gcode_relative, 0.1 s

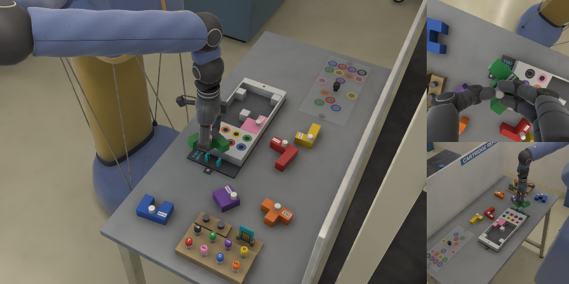R 628 -240 970, -1 1 -100, -48 88 2, 3, tips 0 -15 158, 15 8 159, -15 13 161. Base. Camera 1200 -902 1916, -43 52 -74, 76 65 1

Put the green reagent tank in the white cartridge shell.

G91 G1 X-2.8 Y29.2 Z0.2 A0.1 B0.0 C-6.2 S0.0
